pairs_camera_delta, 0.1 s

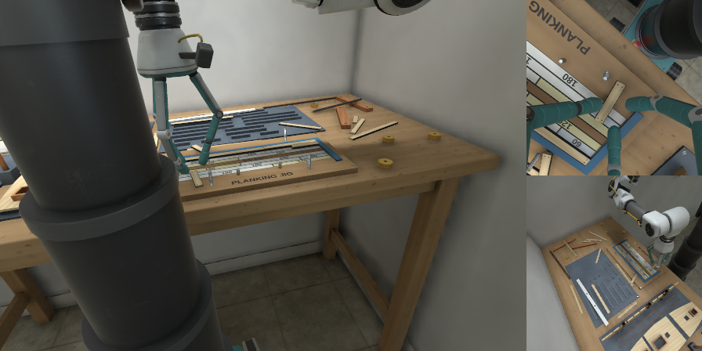R -128 -24 465, 6 87 49, -92 24 -31, 29, tips 0 -21 200, 18 10 200, -18 11 200. Base. Camera 1070, -6 -87 -49

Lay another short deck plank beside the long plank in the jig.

position x=+2 y=+11 z=+6 rotation rx=+0.0 ry=-0.1 rz=-0.1 grip=+1 thumb thumb_x=+0 thumb_y=-1 thumb_z=+0 index index_x=+0 index_y=+0 index_z=+0 middle middle_x=+0 middle_y=+0 middle_z=+0 | base forward=+0 left=+0 turn_left=+0.0
